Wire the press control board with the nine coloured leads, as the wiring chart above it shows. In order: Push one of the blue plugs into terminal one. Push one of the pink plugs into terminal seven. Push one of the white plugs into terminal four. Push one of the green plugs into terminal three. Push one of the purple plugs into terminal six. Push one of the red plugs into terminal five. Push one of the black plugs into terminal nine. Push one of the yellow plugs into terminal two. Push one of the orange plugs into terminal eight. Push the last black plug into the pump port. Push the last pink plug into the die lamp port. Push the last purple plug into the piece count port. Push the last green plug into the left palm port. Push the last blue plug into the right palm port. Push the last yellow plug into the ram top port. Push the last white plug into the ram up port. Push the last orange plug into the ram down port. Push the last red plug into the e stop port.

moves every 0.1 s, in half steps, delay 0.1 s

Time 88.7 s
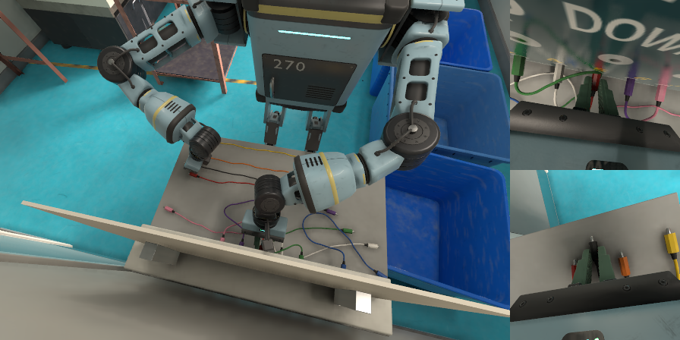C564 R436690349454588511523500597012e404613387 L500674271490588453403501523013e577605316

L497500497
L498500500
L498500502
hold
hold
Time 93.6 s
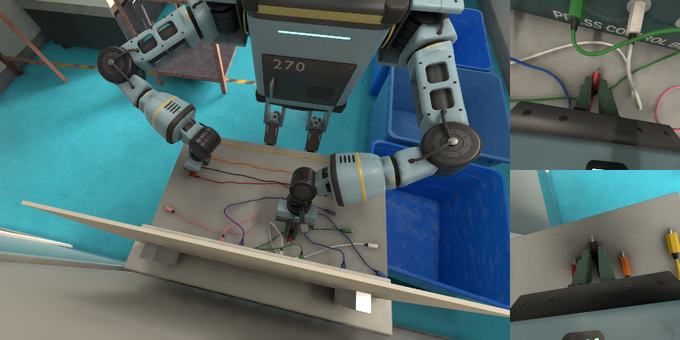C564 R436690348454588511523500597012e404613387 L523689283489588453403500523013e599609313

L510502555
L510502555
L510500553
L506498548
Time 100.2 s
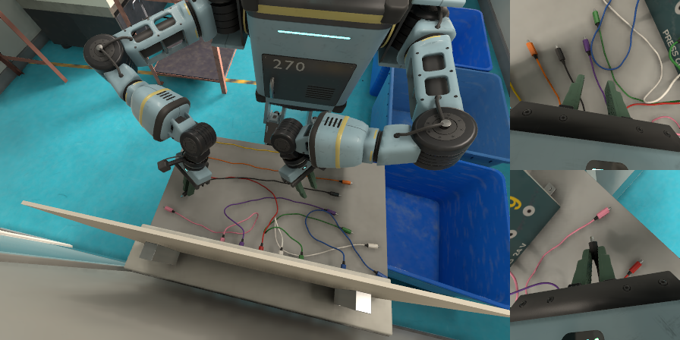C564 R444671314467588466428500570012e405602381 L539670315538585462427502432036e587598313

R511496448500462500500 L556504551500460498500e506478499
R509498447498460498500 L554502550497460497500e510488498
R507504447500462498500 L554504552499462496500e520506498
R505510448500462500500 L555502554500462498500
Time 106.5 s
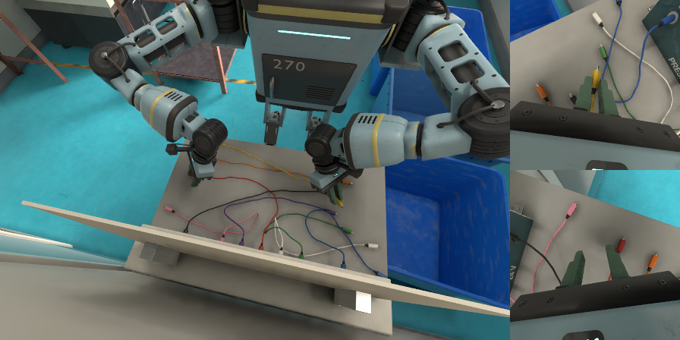C564 R446671327456588484467501594036e407605378 L558671304531582452416500446013e603584313

R501502549500538502500 L475490442500538502500
R501502549502538502500 L475492442500538500500
R501510551502538500500e497504503 L477498444500536500500
R501510549500540500500e496490501 L475494442500536502500
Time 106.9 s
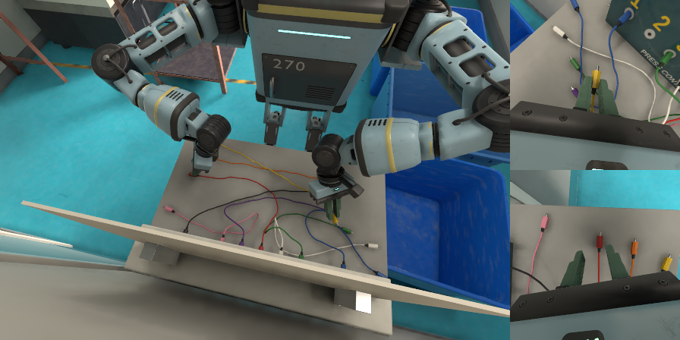C564 R446672338453588498495500600036e407607379 L553669291517582445404501472013e607581313

R502510549500540500500e497494505 L475498444500538502500
R504512544500538500500e497496507 L475502444500538500500e529518502
R504520546500538500500e497496505 L478514445500538500500
R504524544500538500500e495504507 L482520447500536502500
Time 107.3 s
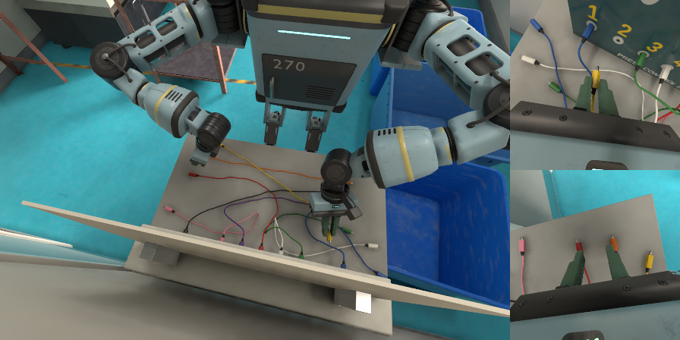C564 R446674348454588511525500597036e406606380 L547669279501582443400501499013e611582314

R503526540500528500500 L485522452498528502500
R501526534502518500500 L487524460498518500500e503528497
R500516520 L491514477500510500500e502522498
R499506506500504500500
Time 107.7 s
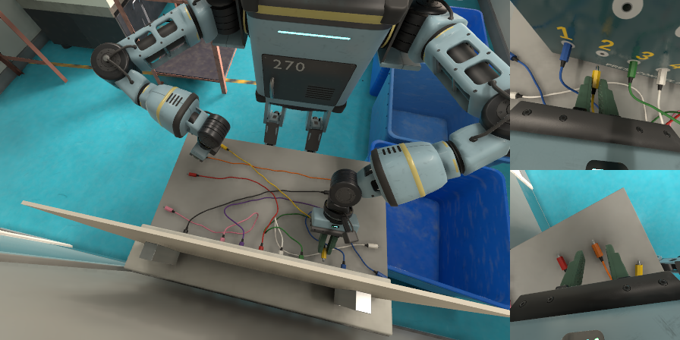C564 R447680357458588521545500589036e405608382 L544673268489582444402500520013e614587313

hold
hold
hold
L500502500
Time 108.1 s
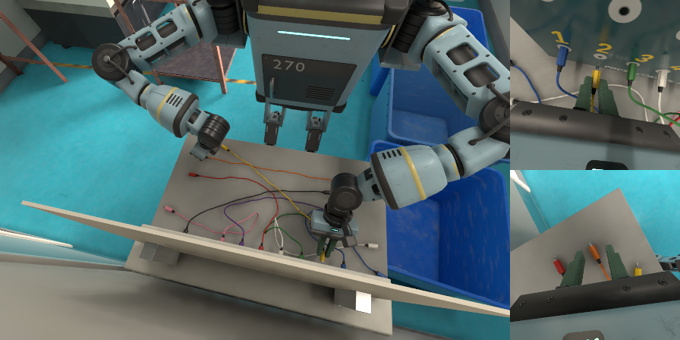C564 R446681358458588522547500589036e405608382 L544674268487582444402500522013e614588313

hold
L500502502
L500502502
hold
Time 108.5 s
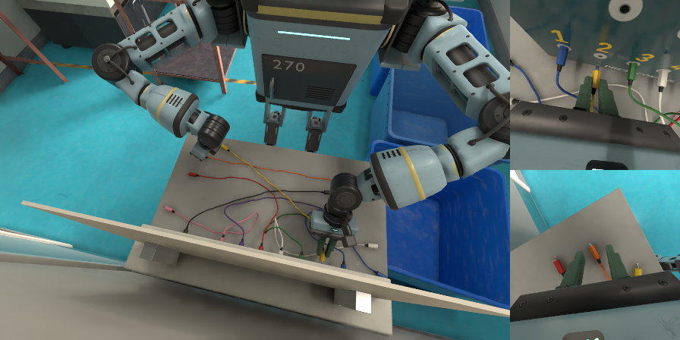C564 R446681358458588522546500589036e405608382 L544674268488582444402500522013e614588313

hold
L501498504514500497500
L502496510527500494500
L500494510533500493500
L500494510531500493500
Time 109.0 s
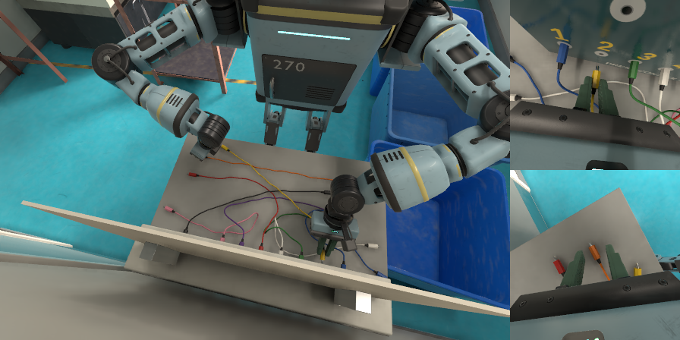C564 R447681358458588522546500589036e405608382 L544674269489587452402500522013e613586313

L500496508520500496500
hold
hold
hold
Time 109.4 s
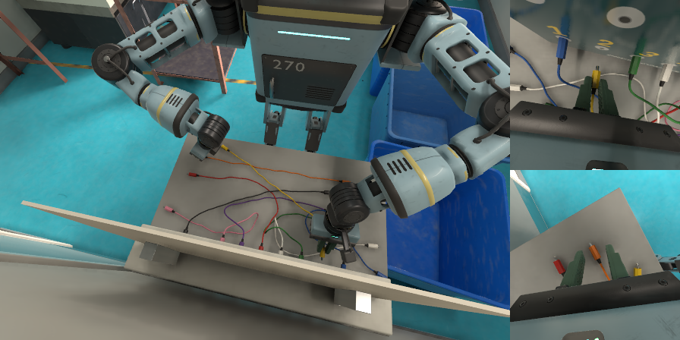C564 R446681358458588522546500589036e405608382 L544673270492594466402500522013e611585313

hold
hold
L500498500
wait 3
R501510496500496500500 L500498490504500499500
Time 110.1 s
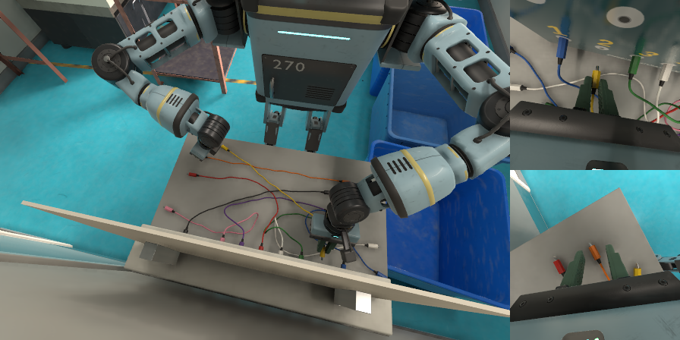C564 R446681358458588522546500589036e405608382 L544673270492594466402500522013e611585313

R500522492500494500500 L496498482506500499500
R501534494 L494500481504500499500
R501538496 L496500482
R500532498 L496498482
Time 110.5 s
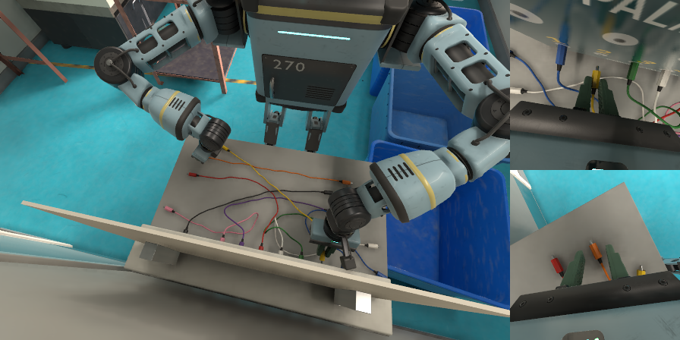C564 R447685357458588521544500590036e406610381 L543673267493595469402500522013e610586313

R500522500500500500464 L496498482
R500512500 L496500482
L496500482
L496500482
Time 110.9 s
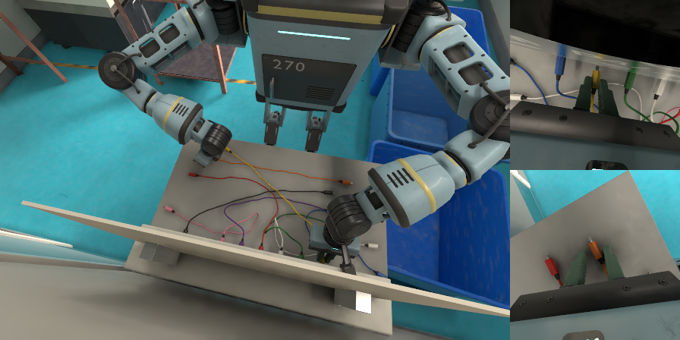C564 R447690356457588521544501590021e407612380 L543673264493595469402500522013e608587312

L495498477
L494498475
L495498477
L497500486
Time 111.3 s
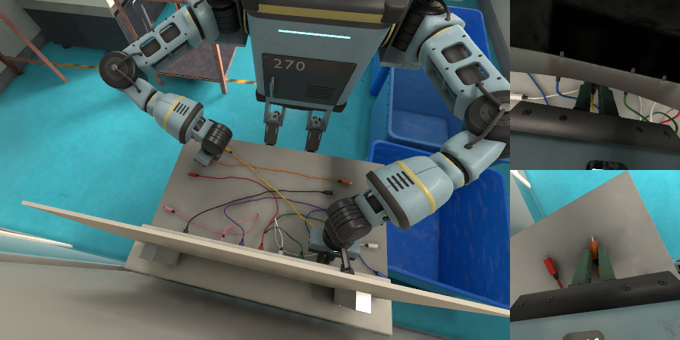C564 R447690356457588520544501590013e407613380 L543673263494596471402501521013e607588312

L499502496
L499502496
hold
L499500496
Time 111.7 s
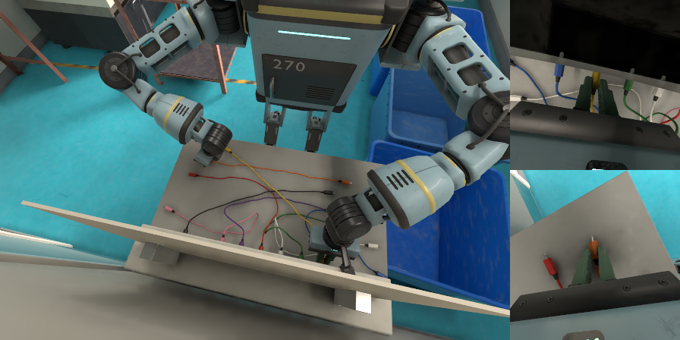C564 R447690356457588521544500590013e407613380 L542673263493595469402500522013e608587312

hold
hold
L500500500
L500500502
hold
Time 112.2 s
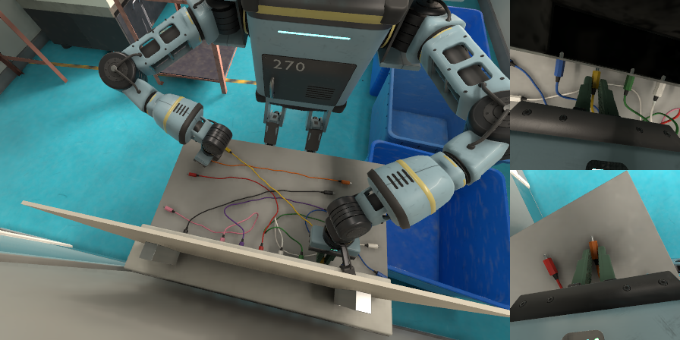C564 R447690356457588521544500590013e407613380 L542673264493595469402500522013e608587312

L500500502
hold
hold
L502500510
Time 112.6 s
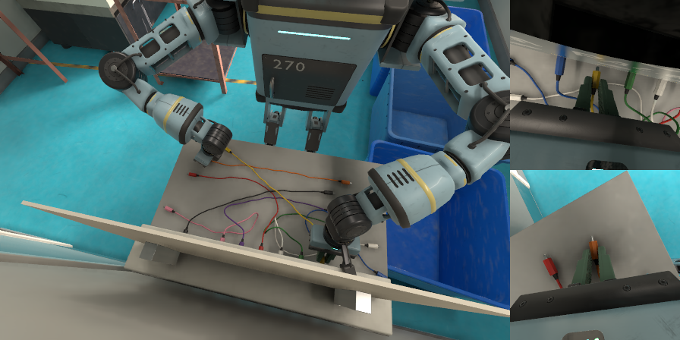C564 R447690356457588521544500590013e407613380 L543673264493595469402500522013e608587312

L505500523
L506500527e509486502
L506500525502500500500
L501500516
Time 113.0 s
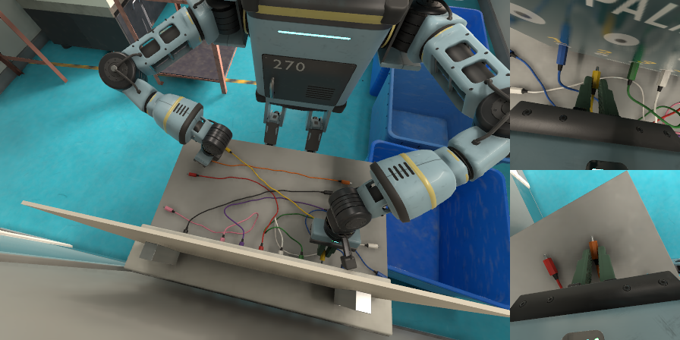C564 R447690356457588521544500590013e407613380 L544673269493595468402500522013e610585313

hold
hold
hold
hold
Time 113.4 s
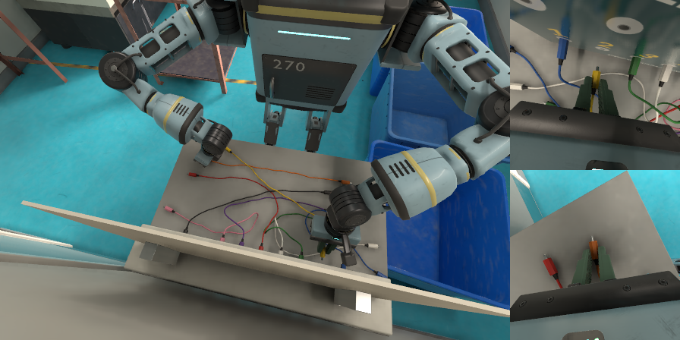C564 R447690356457588521544500590013e407613380 L544673270493595469402500522013e611585313

hold
L498500498
hold
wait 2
L499500494
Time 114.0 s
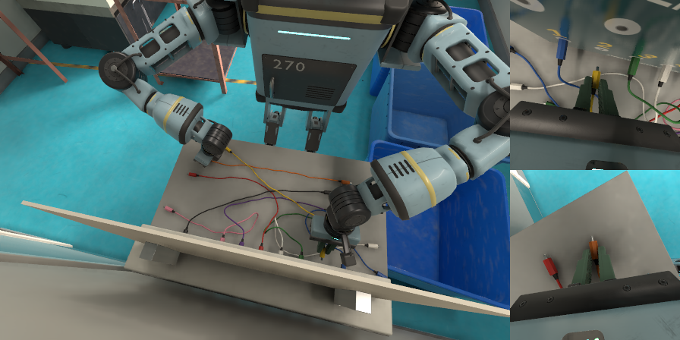C564 R447690356457588521544500590013e407613380 L544673270493595469402500522013e611585313

L497500488502498500500
L497500484
L496502482
L496502482
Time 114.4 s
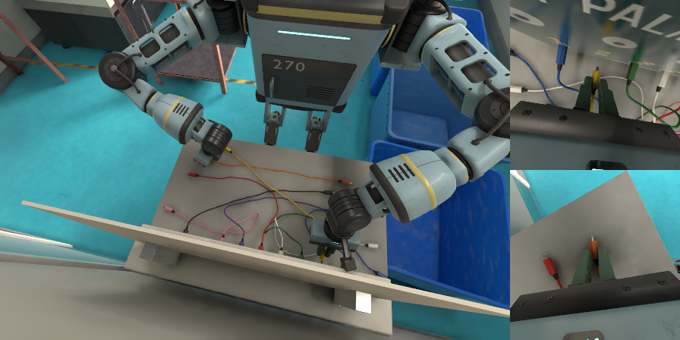C564 R447690356457588521544500590013e407613380 L543672267494595470402500521013e610585313

L494500483
L494498481
L496500480
L496500482
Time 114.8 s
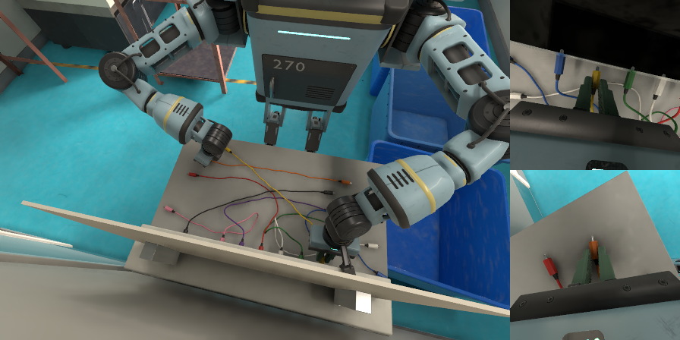C564 R447690356457588521544500590013e407613380 L542672264494595470402500521013e608587312

L496500480498500500500
hold
hold
L498500490
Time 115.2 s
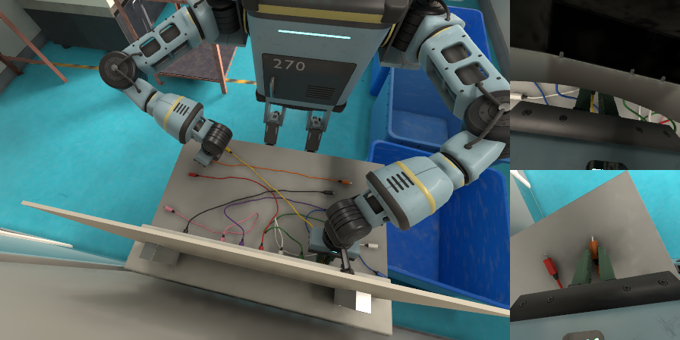C564 R447690356457588520544501590013e407613380 L542672263494596472402500521013e606588312

L500500500
L500500500
L500500500
hold
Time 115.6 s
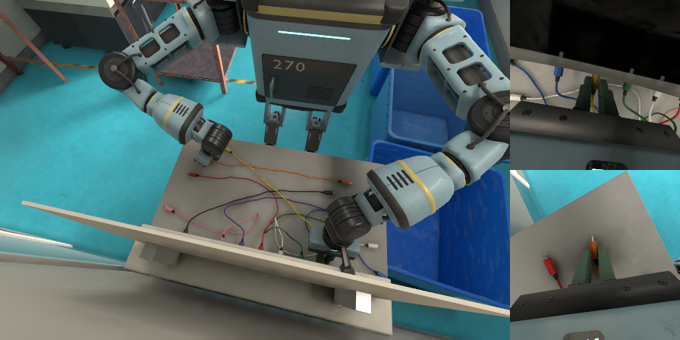C564 R447690356457588521544500590013e407613380 L542672263493595470402500521013e607587312

hold
hold
L500502500
L500504502
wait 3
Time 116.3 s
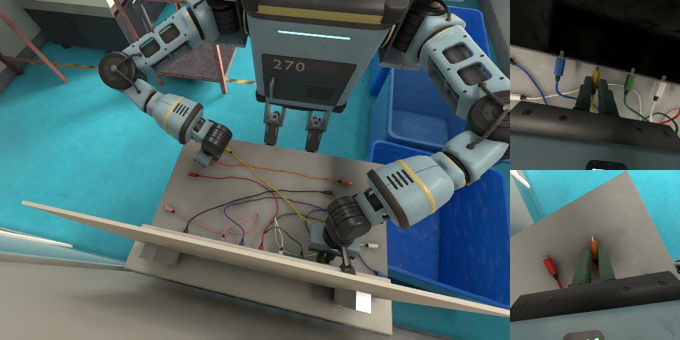C564 R447690356457588521544500590013e407613380 L543673264493595469402500521013e608587312

L501500514
L504500528
L507500531
L506500527
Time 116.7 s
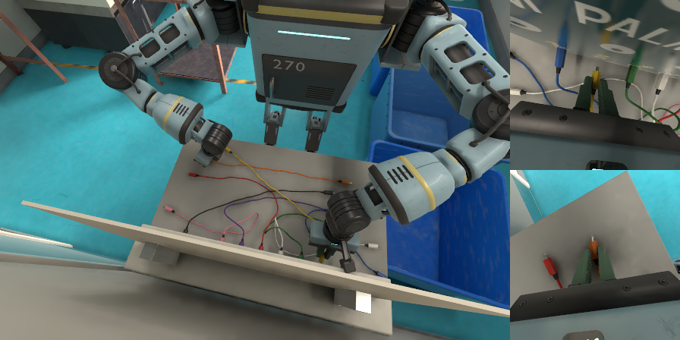C564 R447690356457588521544500590013e407613380 L543673268493595469402500521013e609586313

L503500516
hold
hold
hold
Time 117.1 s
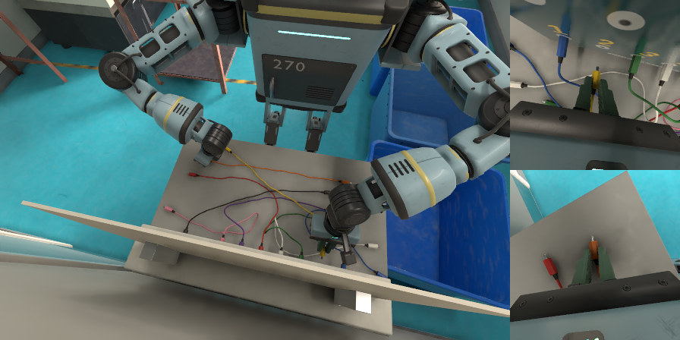C564 R447690356457588521544500590013e407613380 L544673271493595469402500521013e611585313

hold
L499500496494500501500
L499502496486500503500e500490502
L499502496479500505500
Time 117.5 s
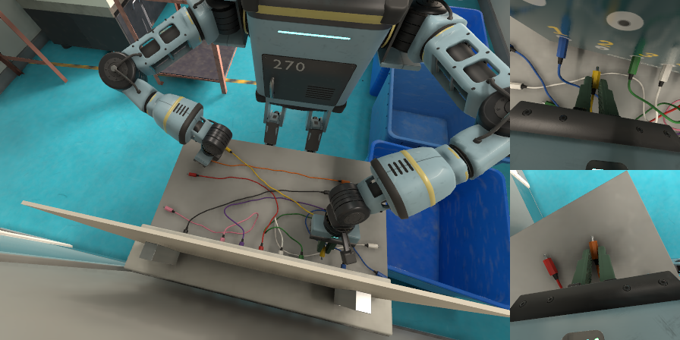C564 R447690356457588521544500590013e407613380 L544673270493594467402500521013e611585313

L497500497475502506500e513506501
L499502494475502506500e522524499
L499500494475500506500
L499500496479500505500
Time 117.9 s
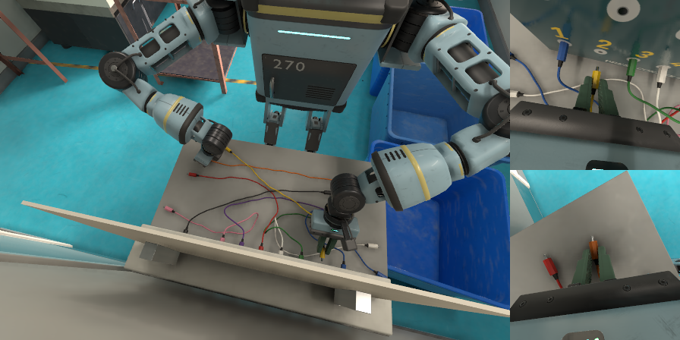C564 R447690356457588521544500590013e407613380 L544673269489586450402500522013e614586313

L497498497482500504500
hold
hold
L500500498500500500500
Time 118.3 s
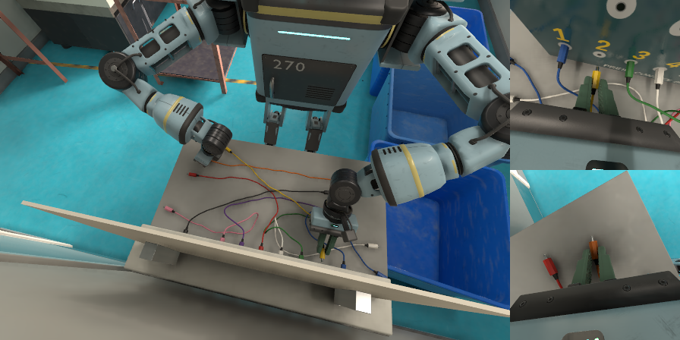C564 R447690356457588521544500590013e407613380 L543673269487580442402500521013e615588313

hold
L500500498
L498502492498502500500
L497502484496502501500
L496502482
